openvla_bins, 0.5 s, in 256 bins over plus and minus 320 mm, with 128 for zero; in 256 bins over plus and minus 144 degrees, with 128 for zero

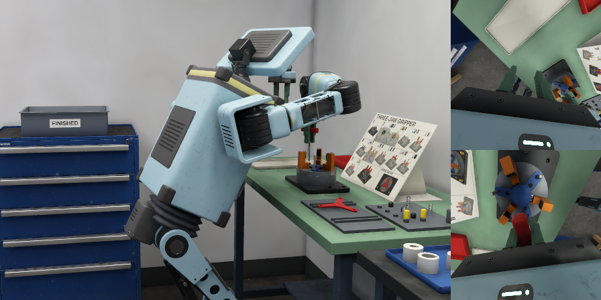R 322 -39 2128, -1 99 17, -78 10 -62, 17. L 238 -214 2373, -1 99 17, 78 12 -62, 38. Base. Camera 487, 1 -99 -17

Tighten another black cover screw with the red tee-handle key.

129 128 128 129 77 119 18 128 128 128 128 128 128 89 128 128 128
